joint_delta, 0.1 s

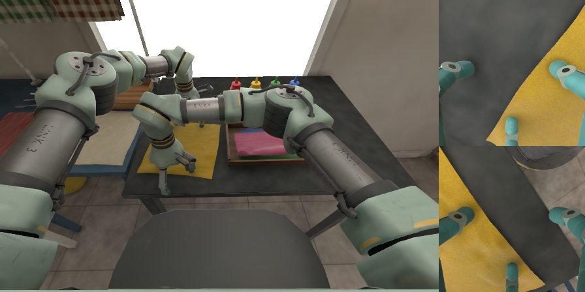R joints 84 -8 -93 86 -124 105 127, 393 145 17, -8 2 -100, -39 92 5, 99, tips 0 -58 147, 50 29 147, -49 29 146. L joints 95 9 -119 48 -93 82 -115, 662 118 17, 7 0 -100, -60 -80 -4, 100, tips 0 58 147, 50 -29 146, -50 -29 147. Torso joints 281. Base. Head 0 50. Camera 101 0 511, 64 0 -77, 0 -100 0

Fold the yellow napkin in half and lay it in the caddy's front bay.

R497498498492504501492502t500500500i500500500m497500501 L498500498504496493509501t500500500i500500500m499500500 B500500500
